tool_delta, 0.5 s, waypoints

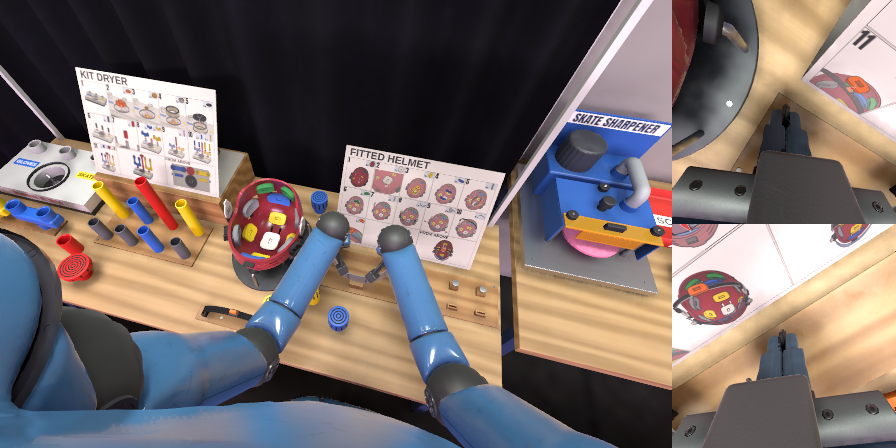R 177 837 440, 21 94 28, 81 0 -59, 6. L -17 837 489, -5 94 33, 99 0 13, 6. Base. Head 14 56. Camera 895, 0 83 56, 100 0 0

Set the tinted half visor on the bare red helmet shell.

R485493370501499500494 L504454376501500499494 B500500500 E500500
